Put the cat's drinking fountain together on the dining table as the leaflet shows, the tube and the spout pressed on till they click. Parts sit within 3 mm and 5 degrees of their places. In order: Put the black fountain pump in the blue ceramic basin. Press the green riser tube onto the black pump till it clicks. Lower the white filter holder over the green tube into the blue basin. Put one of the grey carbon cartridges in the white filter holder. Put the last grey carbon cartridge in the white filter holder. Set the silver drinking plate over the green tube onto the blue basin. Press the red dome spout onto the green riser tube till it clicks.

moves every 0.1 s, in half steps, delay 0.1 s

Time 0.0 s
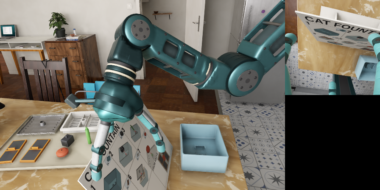C527 R487580331499600500553501585148t500416653i573542653m427542653e555550357

hold
R500494520500502504500t500506500i495497500m505497500
R501486548499506512500t500512500i490494500m510494500
R502482579500510518500i490494500m510494500
R501482601500514524500t500509500i491495500m509495500
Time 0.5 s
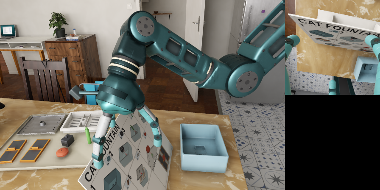C527 R487578337493600499555504583135t500424653i565538653m435538653e557552359

R500484613499514525500t500506500i491495500m509495500
R500486613499514522500t500505500i491495500m509495500
R500488613500516520500t500505500i491495500m509495500
R498488614501516517500t500507500i491495500m509495500
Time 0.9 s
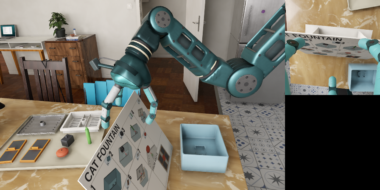C527 R486574360476597500562515577113t500433653i555532653m445532653e564558370

R498488614503516512500t500508500i491495500m510495500
R498488614504518509500t500508500i490494500m510494500
R499488611503518507500t500508500i490494500m510494500
R499486611503518507500t500508500i490494500m510494500
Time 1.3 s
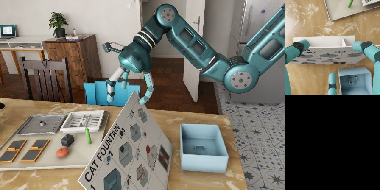C527 R486572385468595505570520569090t500442653i544526653m456525653e568560379

R499488598503514507500t500508500i496497500m504497500
R499490578503512505500t500508500i495497500m505497500
R500494547502508504500t500511500
R500498518t500504499i493496498m507496498
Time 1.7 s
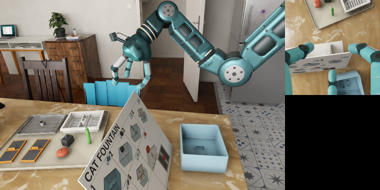C527 R486569404464593510575522562073t500452653i537521653m463521653e568559387

Rt500515496i479488493m521488493
Rt500503500i500500499m499500500
Rt500511498i492495498m508496498
Rt500497502i511506503m489506503
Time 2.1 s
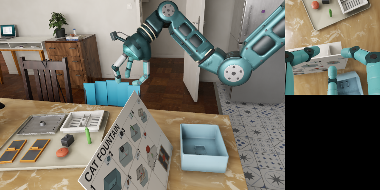C527 R486569405464593511576522562049t500462651i526515650m474515650e569559388

hold
B500500496
R500500500 B500500489
Rt500499500 B500500481
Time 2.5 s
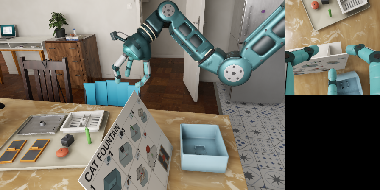C527 R486569406464593511576522561062t500460653i534520652m466520652e569559388

B500500473
R502500504 B500500466
B500500460
B500500454
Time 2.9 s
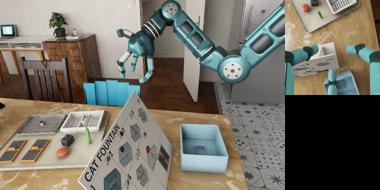C527 R490570418465593514581522555063t500460653i535520652m465520652e571559393

B500500447
R501500502 B500500441
B500500436
B500500431
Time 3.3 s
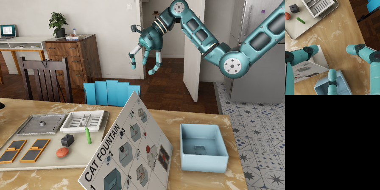C527 R501570440468593519588522541063t500460653i535520652m465520652e576559402

B500500427
B500500423
B500500420
B500500418
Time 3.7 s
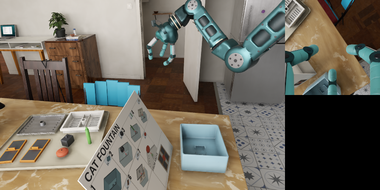C527 R521570467473593526595522521063t500460653i535520652m465520652e585559413

B500500416
R502498501 B500500414
B500500413
B500500413
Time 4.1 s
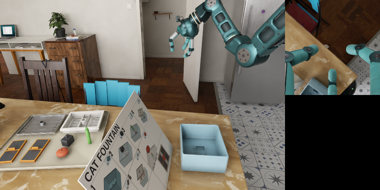C527 R550569492480593532597522496063t500460653i535520652m465520652e599558423

B500500414
B500500415
B500500418
B500500421
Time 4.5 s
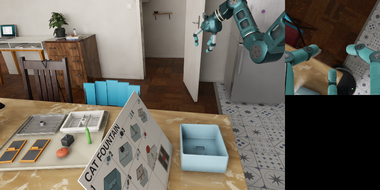C527 R585569508488593536593522472063t500460653i535520652m465520652e615558430

B500500424
R498500500 B500500427
B500500432
B500500438
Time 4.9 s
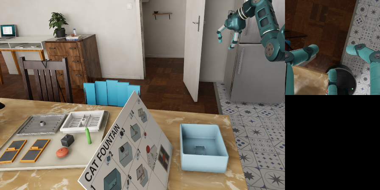C527 R618569515497593537585522452063t500460653i535520652m465520652e631558432

B500500443
B500500449
R498500498 B500500455
B500500462
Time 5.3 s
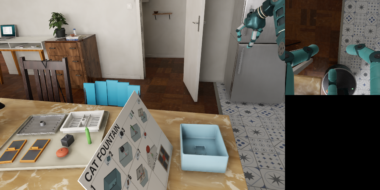C527 R643569516503593537576522439063t500460653i535520652m465520652e642558431

B500500468
R498500501 B500500476
B500500483
R496500501 B500500491
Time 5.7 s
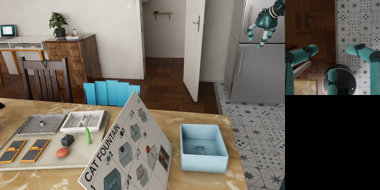C527 R656569514506593537571522433063t500460653i535520652m465520652e649559430

hold
hold
hold
B502500500
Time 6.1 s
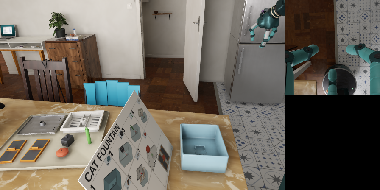C527 R657569514506593537570522432063t500460653i535520652m465520652e650559430

B508500499
B518500498
B528500497
B538500497
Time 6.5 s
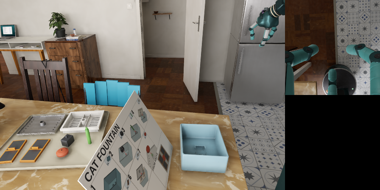C527 R658569518507592537570523432063t500460653i535520652m465520652e650559433

B546500496
B554500495
B560500494
B565500493
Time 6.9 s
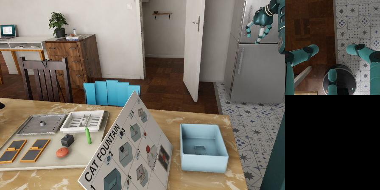C527 R663569538507593537569522431063t500460653i535520652m465520652e654559451

B568499493
B570499493
B570500495
B568500495
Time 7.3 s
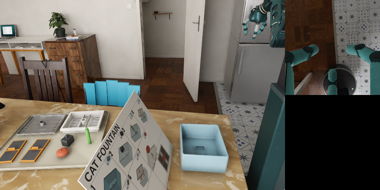C527 R671569567508593537567522430063t500460653i535520652m465520652e660559479

B566499493
B562499493
B556500496
B549500498
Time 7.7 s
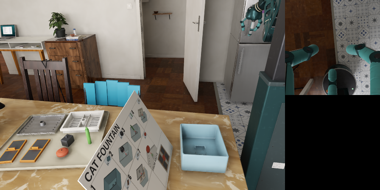C527 R679570593508593536566522428063t500460653i535520652m465520652e667559506

B541500497
B532500496
B522500498
B512500499
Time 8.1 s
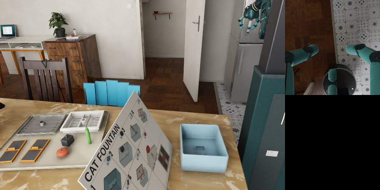C527 R683570609509593536566522428063t500460653i535520652m465520652e671559524

B504500501
B502500505
B503500510
B506500517
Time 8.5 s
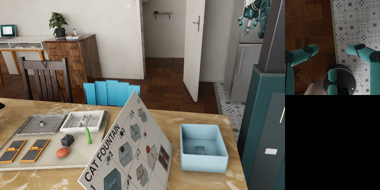C527 R683569611508593537566522428063t500460653i535520652m465520652e671559527

B508500522
B510500528
R499502503 B512500533
R497500499 B515500538
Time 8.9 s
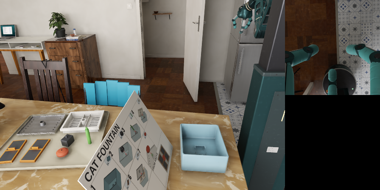C527 R673570617506593537571522433063t500460653i535520652m465520652e668559531

B517501543
R498500501 B518501548
B520501552
B522501556
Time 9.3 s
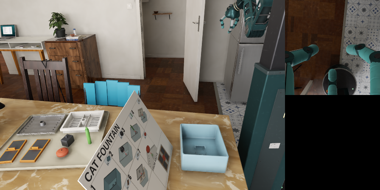C527 R653569625501593538579522443063t500460653i535520652m465520652e660559540

R498500500 B524501561
B525501565
B526502569
B528502573
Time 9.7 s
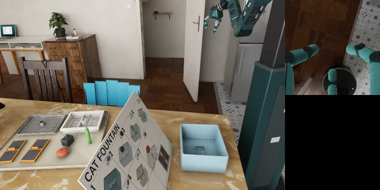C527 R625569633494593537588522458063t500460653i535520652m465520652e647559550

B529502574
B530502577
R498500500 B531502581
B532503583
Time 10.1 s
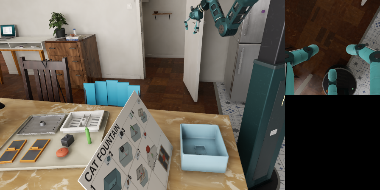C527 R588569636486593535595522479063t500460653i535520652m465520652e629559559

B533503585
B533503585
B533503585
B534503587
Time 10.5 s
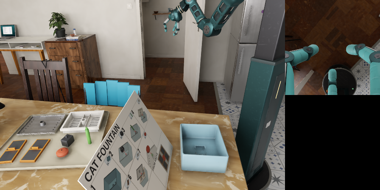C527 R547569628478593530597522503063t500460653i535520652m465520652e606559565

B534503588
R498500499 B534503588
B534503588
B534503587
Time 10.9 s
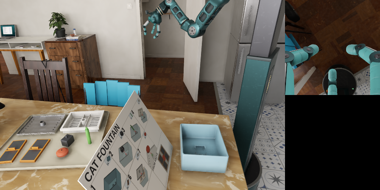C527 R509569610471593523593522529063t500460653i535520652m465520652e582559564

B534503586
B533503584
B532503582
B531503580
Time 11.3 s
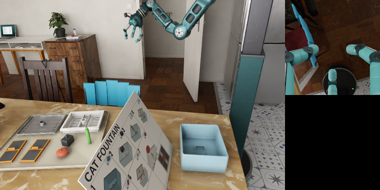C527 R476570584466593515583522551063t500460653i535520652m465520652e559559558

B531503578
B529503575
R500500500 B528503572
B527502569
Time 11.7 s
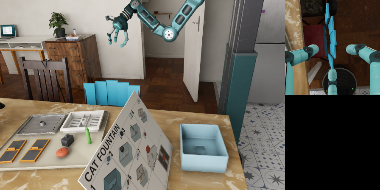C527 R454570553463593507569522569063t500460653i535520652m465520652e540559547

B526502564
B524502562
B522502559
B521502554
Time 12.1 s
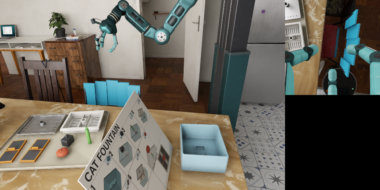C527 R441570525463593500554522581063t500460653i535520652m465520652e527559535

B519502549
B517502545
R500500502 B515502540
B513502535
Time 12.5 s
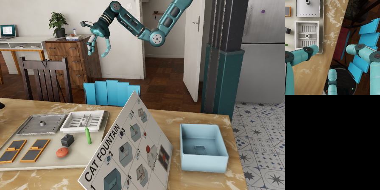C527 R435570502463593494542522588063t500460653i535520652m465520652e518559523

R502498502 B511501529
R502498502 B509501524
B508501520
B505501515
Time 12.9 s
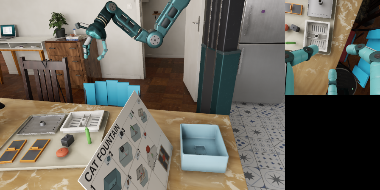C527 R433569489464593491535522591063t500460653i535520652m465520652e514559517

R500500502 B503501509
hold
hold
hold
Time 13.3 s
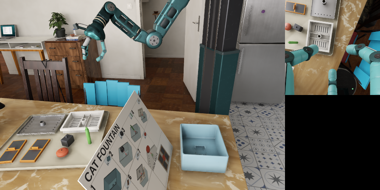C527 R433570486464593491533522592063t500460653i535520652m465520652e512559514

hold
hold
hold
hold
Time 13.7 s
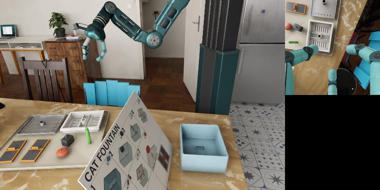C527 R433569486464593490533522592063t500460653i535520652m465520652e513559514

hold
R498530498500500502500 B500500500
R494564495501502506500
R491594493501502508500
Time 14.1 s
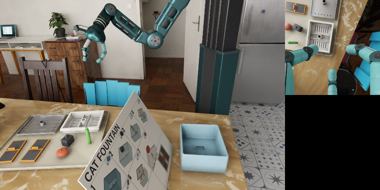C527 R433574485463592491533523592063t500460653i535520652m465520652e514559514

R489606493501502510500
R491614493501502510500
R491614491501504512500
R491614491501504512500
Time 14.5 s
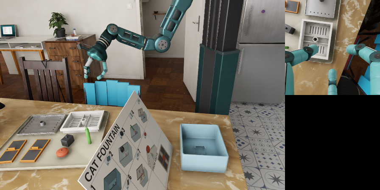C527 R430596484457590492533524591064t500460653i535520652m465520652e523565515

R491614491501502512500
R493614491501502512500
R495612489499504512500
R497592492499504510500
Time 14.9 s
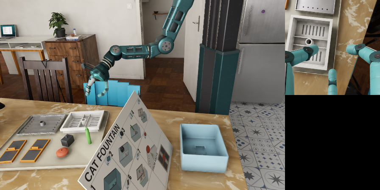C527 R428620482450586494533526591064t500460653i535520652m465520652e527567514

R499568494501504508500
R500536496
R500512498
hold
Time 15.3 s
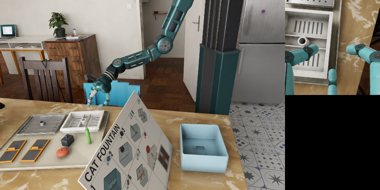C527 R428632481446584495534527590064t500460653i535520652m465520652e526566513

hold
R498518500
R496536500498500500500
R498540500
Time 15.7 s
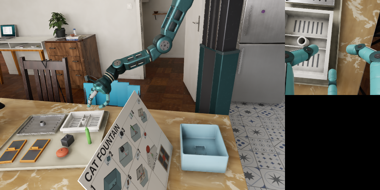C527 R428635481446584495534527590064t500460653i535520652m465520652e525565513

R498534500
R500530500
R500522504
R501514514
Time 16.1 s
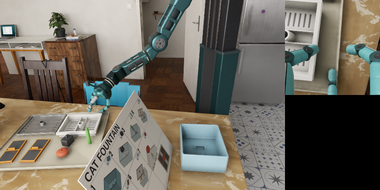C527 R427642481446584495534528590064t500460653i535520652m465520652e519562511

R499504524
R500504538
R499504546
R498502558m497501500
